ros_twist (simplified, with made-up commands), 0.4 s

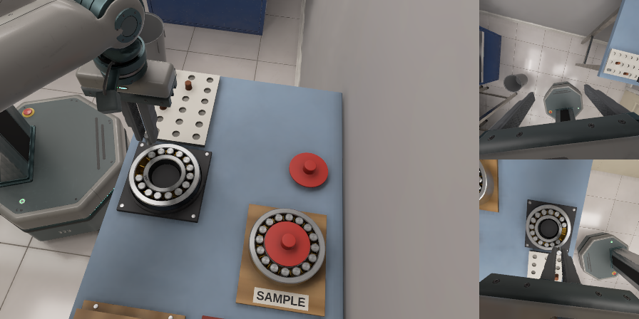R 451 -472 81, 0 1 -100, -93 36 0, 13. L 519 -14 253, 0 0 -100, 0 -100 0, 128. Camera 511 -854 620, 15 48 -87, 97 -23 4

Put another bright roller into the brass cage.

right_twist: {linear: {x: -0.019, y: -0.034, z: -0.015}, angular: {x: 0.00, y: 0.00, z: 0.00}}
right_gripper: {position: 0.009}
left_twist: {linear: {x: 0.000, y: 0.000, z: 0.000}, angular: {x: 0.00, y: 0.00, z: 0.00}}
left_gripper: {position: 0.128}
